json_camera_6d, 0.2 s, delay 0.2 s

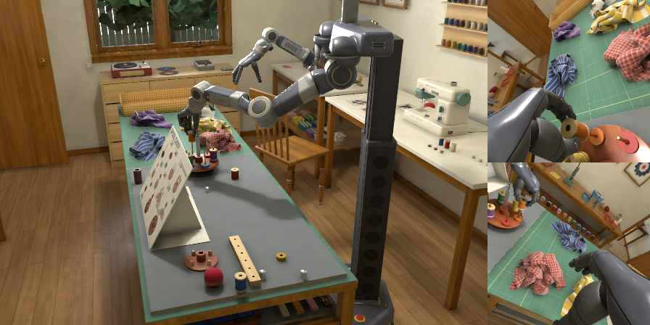R 19 -387 2233, 2 92 39, -98 9 -17, 96, tips 15 -12 123, 21 106 124, 4 106 125, -13 107 122, -28 104 102. L -224 -127 2014, -3 93 38, 58 32 -75, 24, tips 15 -28 124, 24 -67 125, 7 -66 125, -10 -43 56, -22 -42 51. Base. Camera 841, -2 -92 -39
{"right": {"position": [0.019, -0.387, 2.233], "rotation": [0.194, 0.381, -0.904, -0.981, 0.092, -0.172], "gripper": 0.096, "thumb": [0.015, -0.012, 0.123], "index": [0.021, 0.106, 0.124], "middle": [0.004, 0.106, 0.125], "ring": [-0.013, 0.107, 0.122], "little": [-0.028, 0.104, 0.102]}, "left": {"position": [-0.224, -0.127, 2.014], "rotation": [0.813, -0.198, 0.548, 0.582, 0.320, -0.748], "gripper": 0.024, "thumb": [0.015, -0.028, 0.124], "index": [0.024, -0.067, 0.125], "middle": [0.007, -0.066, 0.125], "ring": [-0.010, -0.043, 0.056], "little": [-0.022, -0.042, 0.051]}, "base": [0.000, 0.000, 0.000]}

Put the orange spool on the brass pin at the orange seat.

{"right": {"position": [0.019, -0.387, 2.234], "rotation": [0.194, 0.382, -0.904, -0.981, 0.092, -0.171], "gripper": 0.096, "thumb": [0.015, -0.012, 0.123], "index": [0.021, 0.106, 0.124], "middle": [0.004, 0.106, 0.125], "ring": [-0.013, 0.107, 0.122], "little": [-0.028, 0.104, 0.102]}, "left": {"position": [-0.224, -0.107, 2.023], "rotation": [0.813, -0.197, 0.547, 0.581, 0.321, -0.748], "gripper": 0.009, "thumb": [0.016, -0.042, 0.120], "index": [0.023, -0.061, 0.123], "middle": [0.006, -0.060, 0.123], "ring": [-0.010, -0.043, 0.056], "little": [-0.021, -0.041, 0.051]}, "base": [0.000, 0.000, 0.000]}
